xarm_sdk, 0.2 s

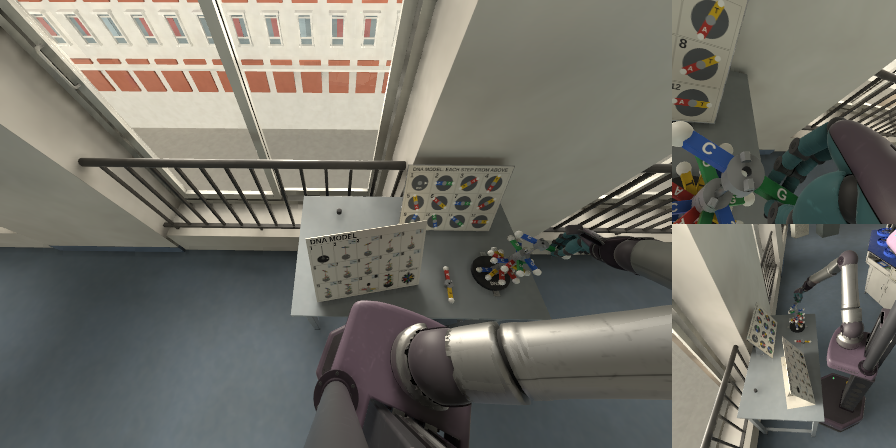R 510 -356 289, 1 3 -100, 97 -25 0, 10, tips 15 34 124, 23 59 125, 6 58 126, -10 43 55, -22 42 51. Base. Camera 5 176 923, 48 18 -86, 36 -93 0
arm.set_servo_cartesian([509.8, -355.7, 288.7, 179.8, -1.8, 75.4])
arm.set_gripper_position(85)
arm.move_thumb(15.2, 33.9, 124.5)
arm.move_index(23.4, 58.8, 125.1)
arm.move_middle(6.3, 58.2, 125.7)
arm.move_ring(-10.0, 43.2, 55.5)
arm.move_little(-21.9, 41.7, 50.8)
base.move(0.0, 0.0, 0.0)

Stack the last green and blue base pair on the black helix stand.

arm.set_servo_cartesian([509.5, -355.0, 276.7, 179.8, -1.8, 75.4])
arm.set_gripper_position(0)
arm.move_thumb(15.9, 45.3, 121.0)
arm.move_index(22.6, 54.4, 123.6)
arm.move_middle(6.1, 53.0, 123.2)
arm.move_ring(-10.1, 43.5, 55.3)
arm.move_little(-21.6, 41.7, 50.7)
